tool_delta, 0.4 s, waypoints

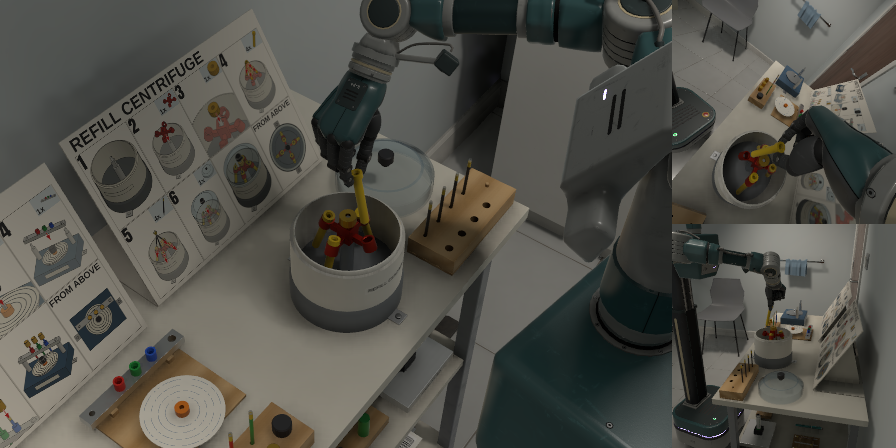R 35 908 931, 3 100 -6, -60 -4 -80, 5, tips 15 32 125, 16 60 126, 6 44 68, -10 41 60, -22 41 55. Base. Camera 1169, 1 74 68, 100 -1 0

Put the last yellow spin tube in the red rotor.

R504499512499500500495t501505499i500494498m500500500r500500500l501499500 B500500500
